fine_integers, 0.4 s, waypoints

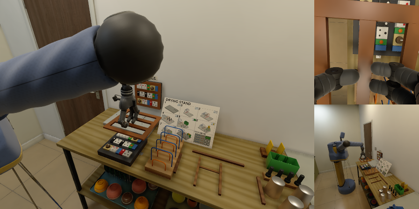R 604 -359 266, 0 -1 -100, 95 30 0, 16, tips 0 -23 159, 15 15 161, -15 15 161. Base. Camera 167 -915 738, 69 57 -45, 65 -76 2
60377,-35921,26579,18578,25286,-63,1555,0,-2284,15938,1517,1531,16065,-1517,1510,16113,0,0,0

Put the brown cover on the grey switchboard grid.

59338,-28040,21185,18577,25502,-123,71,0,-984,15338,1517,609,15543,-1517,10,15113,0,-1,3
